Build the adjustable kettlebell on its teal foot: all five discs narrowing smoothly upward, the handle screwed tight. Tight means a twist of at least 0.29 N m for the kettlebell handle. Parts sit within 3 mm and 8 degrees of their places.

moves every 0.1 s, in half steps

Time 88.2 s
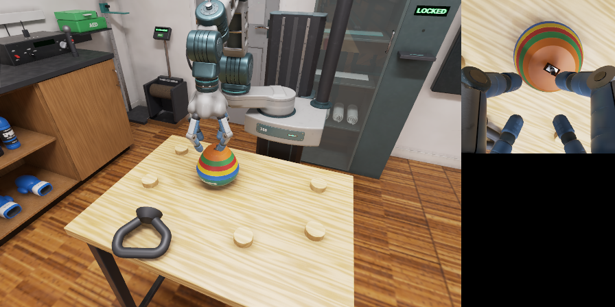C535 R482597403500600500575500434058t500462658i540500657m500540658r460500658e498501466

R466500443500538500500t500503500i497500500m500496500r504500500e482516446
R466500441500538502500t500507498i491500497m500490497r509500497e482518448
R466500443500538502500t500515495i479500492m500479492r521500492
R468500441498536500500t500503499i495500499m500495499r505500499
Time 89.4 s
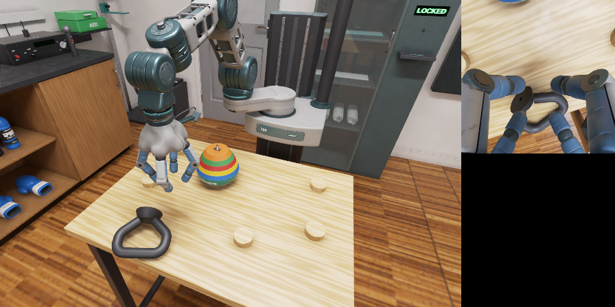C535 R460601366500600501499501400049t500465657i534500657m500534657r466500658e487515429

R470528447498536502500
R470530447498538500500
R470532449498538500500
R471534451500538502500
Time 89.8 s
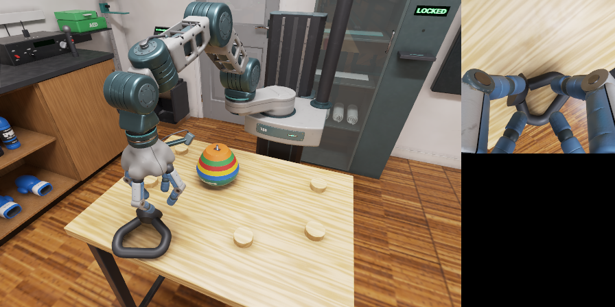C535 R454607355501600500471501404049t500465657i534500657m500534657r466500658e483523417

R473536451500538502500
R473538451498538502500
R473538455498536502500
R475538456498536500500
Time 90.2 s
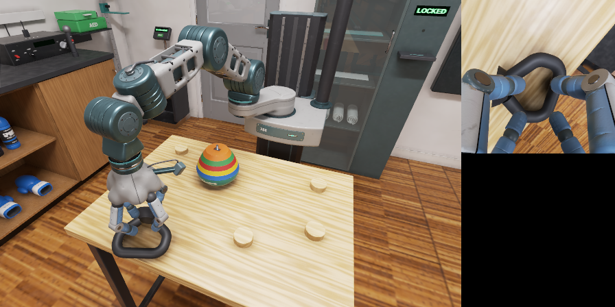C535 R448615344500600501446501416049t500465657i534500657m500534657r466500658e481535406

R477536458498534500500
R478532464498528502500
R485522475498518502500
hold
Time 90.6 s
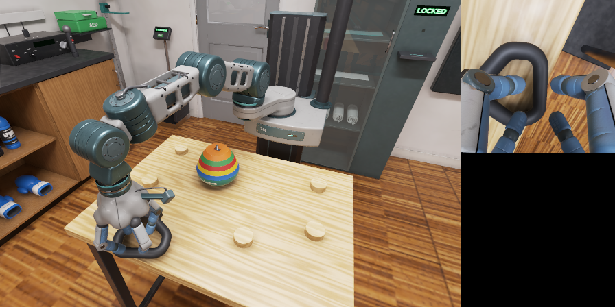C535 R444622337500600500430500429049t500465657i534500657m500534657r466500658e480547398

R498500498500502500500
hold
hold
hold
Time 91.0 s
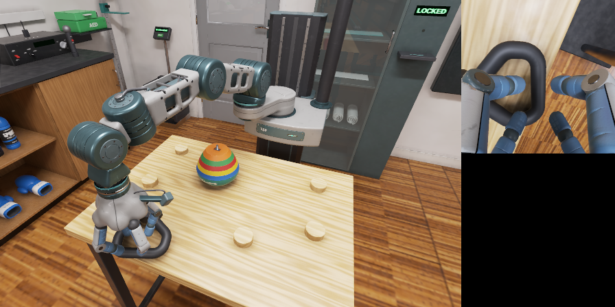C535 R444622337500600500429501430049t500465657i534500657m500534657r466500658e480548398

R500520500
R500540500
R500550500
R500546500
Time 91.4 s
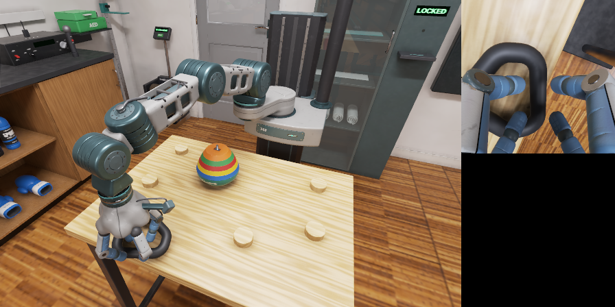C535 R444629337500600501429501430049t500465657i534500657m500534657r466500658e480550397

R500538500e496522500
R500528498
R498514500
hold
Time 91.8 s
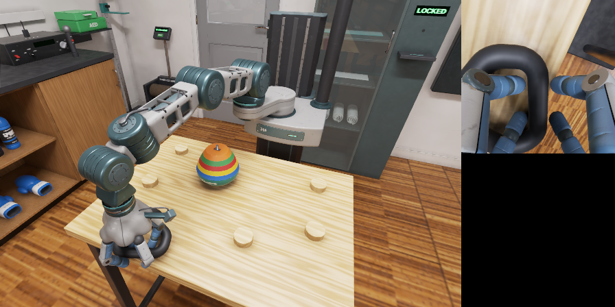C535 R443634337500600500429500430049t500465657i534500657m500534657r466500657e479554397

hold
Rt500506500i494500500m500495500r506500500
Rt500512500i488500500m500489500r512500500
Rt500512500m500489500
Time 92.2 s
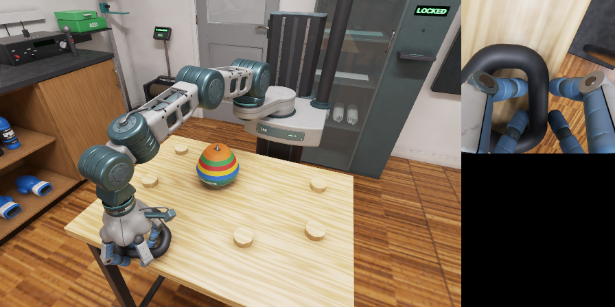C535 R443634337500600500429500430039t500471658i529500658m500529658r471500658e479554397

Rt500506500i488500500m500489500
Rt500506497i492500496m500492496r508500496
Rt500516491i477500487m500477487r523500487
Rt500525485i464500476m500465477r537500476
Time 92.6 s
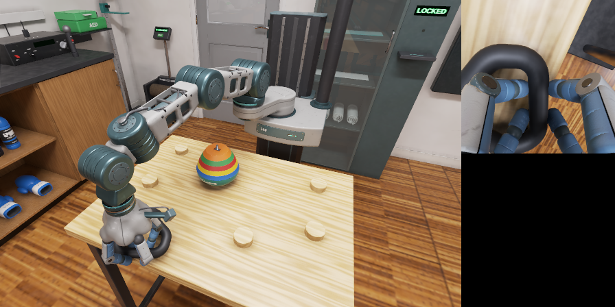C535 R443634337500600500429500430035t500473657i527500657m500527657r473500657e479554397

Rt500526485i462500476m500463476r538500476
Rm500464477
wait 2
R500488502484500502500
R499472506468500501500
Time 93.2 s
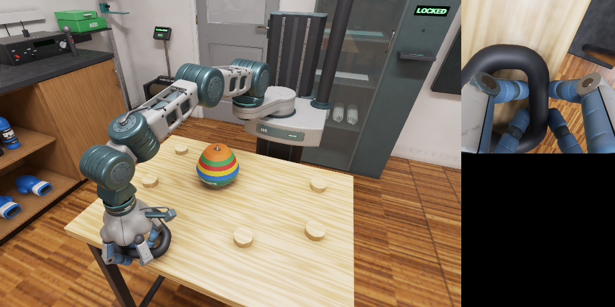C535 R443634337499600497429497430033t500474656i526500657m500526657r474500657e478550400

R499458514462500498500
R502454518462500498500
R502458520462500498500
R500456522460500500500t500522489r534500479
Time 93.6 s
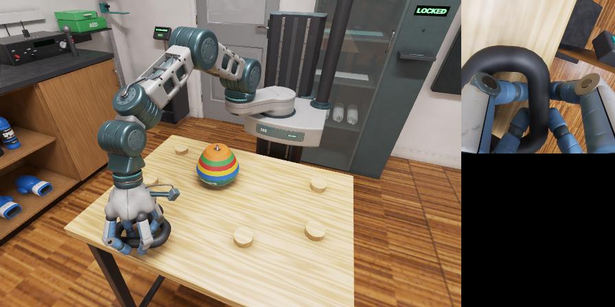C535 R443628339500595470429478433018t500481653i518500654m500518653r482500653e474533416

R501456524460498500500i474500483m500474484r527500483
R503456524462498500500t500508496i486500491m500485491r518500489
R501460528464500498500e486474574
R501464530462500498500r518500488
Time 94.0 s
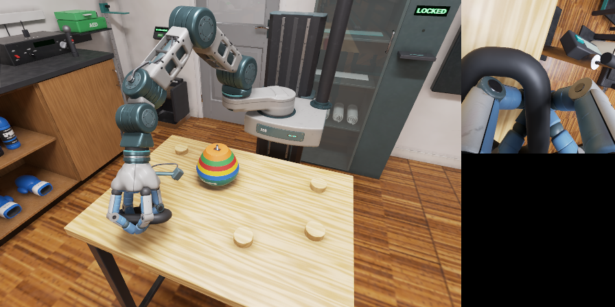C535 R444620344499583444429460442003t500488650i509500649m500510649r489500650e472525432

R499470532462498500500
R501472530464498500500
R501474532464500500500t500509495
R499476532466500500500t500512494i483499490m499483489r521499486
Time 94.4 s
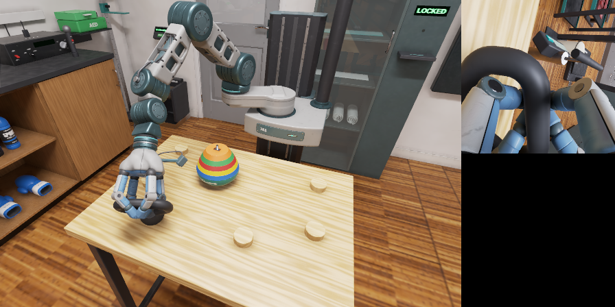C535 R444614350499564423429445456003t500488650i509500649m500510649r490500650e469523444

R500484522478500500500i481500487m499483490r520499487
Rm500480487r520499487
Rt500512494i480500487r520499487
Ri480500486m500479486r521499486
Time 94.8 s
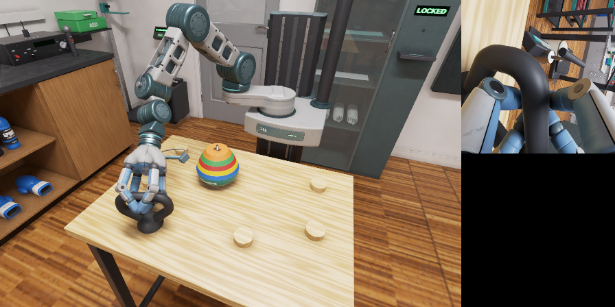C535 R444613352499555417429441461002t500489651i509500650m500510650r490500651e467525447

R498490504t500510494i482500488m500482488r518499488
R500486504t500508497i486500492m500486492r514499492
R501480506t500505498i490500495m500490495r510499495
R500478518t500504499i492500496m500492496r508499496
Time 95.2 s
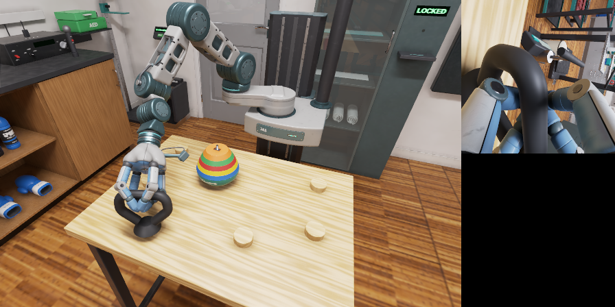C535 R444612353499555417429441461003t500488652i509500651m500510651r489500652e467524448

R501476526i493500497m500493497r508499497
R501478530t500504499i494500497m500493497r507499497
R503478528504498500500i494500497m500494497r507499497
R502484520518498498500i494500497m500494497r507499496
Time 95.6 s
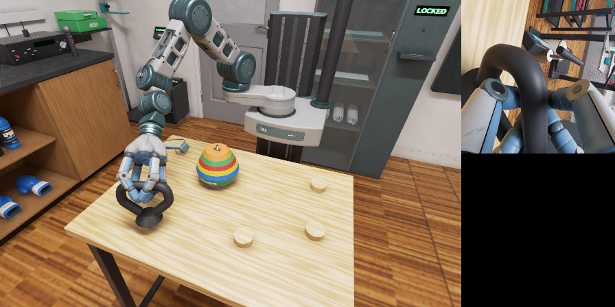C535 R444608358499556417429441461004t500487654i510500652m500511652r488500653e468520453

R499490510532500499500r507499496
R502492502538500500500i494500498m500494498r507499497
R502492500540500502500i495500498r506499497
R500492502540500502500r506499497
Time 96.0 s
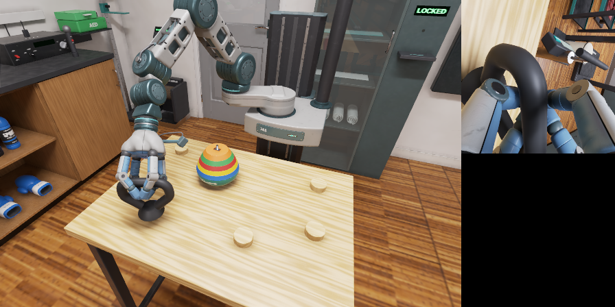C535 R444608360500574433429453448005t500487654i510500653m500511653r488500654e473516450

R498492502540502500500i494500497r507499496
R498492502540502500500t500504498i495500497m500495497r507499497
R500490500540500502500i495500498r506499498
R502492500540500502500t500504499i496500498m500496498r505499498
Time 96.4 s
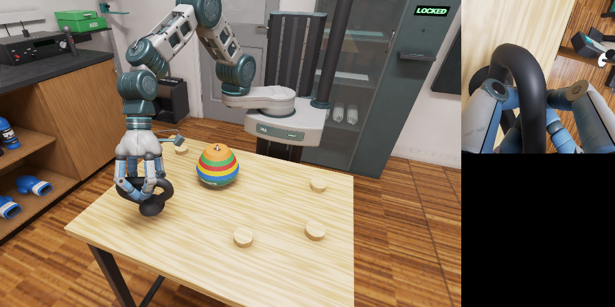C535 R443608360500589455429469437005t500487654i510500653m500511653r488500654e476515443

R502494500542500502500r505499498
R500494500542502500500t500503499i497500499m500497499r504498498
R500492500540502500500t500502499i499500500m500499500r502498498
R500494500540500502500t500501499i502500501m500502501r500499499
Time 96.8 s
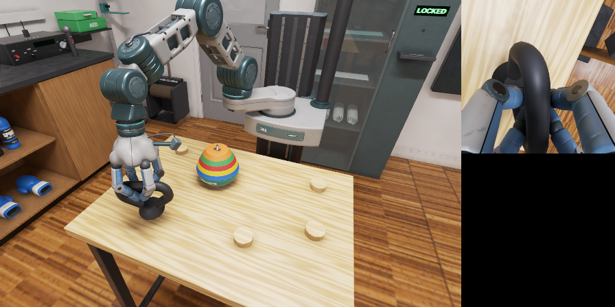C535 R443609361501598482429488431007t500486655i511500654m500512654r486500656e477519430

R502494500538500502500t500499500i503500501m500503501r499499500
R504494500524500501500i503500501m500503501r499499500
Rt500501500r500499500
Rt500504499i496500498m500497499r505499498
